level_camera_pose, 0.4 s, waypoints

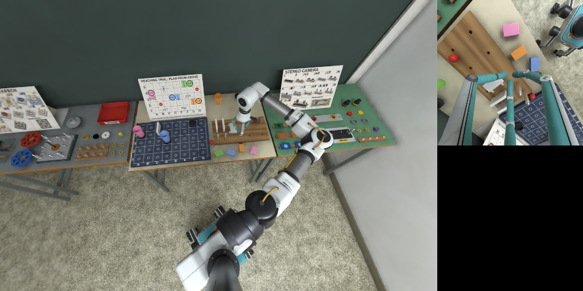R 132 882 561, 0 100 0, -88 0 -48, 12, tips 0 -13 200, 11 6 200, -10 6 199. Base. Head -36 62. Camera 1031, 0 89 46, 100 0 0
R533721390500600500412500452012t500500500i500500500m500500500 B500500500 E500500

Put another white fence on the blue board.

R533722393500600500421500439049t500480500i518511500m482511500 E501500
